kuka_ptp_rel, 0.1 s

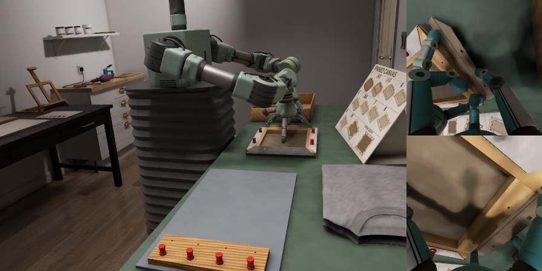R joints 67 -3 -88 85 -147 107 142, 419 125 -2, 1 6 -100, -4 100 6, 142, tips 0 -110 127, 94 54 130, -96 55 129. L joints 60 54 -72 117 -130 95 124, 418 211 38, 1 -25 -97, -4 97 -25, 15, tips 0 9 151, 17 -9 108, -16 -9 109. Torso joints 376. Base. Camera 603 -1255 441, -36 88 -29, 93 36 -8

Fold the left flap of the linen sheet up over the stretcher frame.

L: GRIP(12.3)
